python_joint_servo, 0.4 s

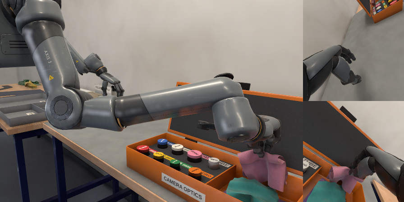R joints -3 26 51 84 72 -60 -59, 450 -653 143, 50 -1 -87, 87 -1 50, 0, tips 15 35 124, 24 49 124, 6 51 124, -14 43 56. L joints 85 68 -127 96 5 14 75, 557 188 143, 2 -3 -100, -51 86 -4, 54, tips 17 -11 123, 27 -82 125, 6 -82 125, -13 -40 67. Torso joints 821. Camera -159 -885 397, 67 71 -21, 73 -68 0
right.servo_j([-0.045, 0.445, 0.893, 1.467, 1.254, -1.050, -1.032])
right.gripper.move(0.000)
right.move_thumb(0.015, 0.035, 0.124)
right.move_index(0.024, 0.049, 0.124)
right.move_middle(0.006, 0.051, 0.124)
right.move_ring(-0.014, 0.043, 0.056)
left.servo_j([1.488, 1.187, -2.223, 1.678, 0.095, 0.250, 1.316])
left.gripper.move(0.054)
left.move_thumb(0.017, -0.011, 0.123)
left.move_index(0.027, -0.082, 0.125)
left.move_middle(0.006, -0.082, 0.125)
left.move_ring(-0.013, -0.040, 0.067)
torso.move(0.821)

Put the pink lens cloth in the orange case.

right.servo_j([-0.060, 0.431, 0.897, 1.426, 1.274, -1.039, -1.097])
right.move_thumb(0.019, 0.057, 0.117)
right.move_index(0.023, 0.040, 0.121)
right.move_middle(0.006, 0.044, 0.120)
right.move_ring(-0.013, 0.043, 0.056)
left.gripper.move(0.055)
left.move_ring(-0.013, -0.040, 0.066)
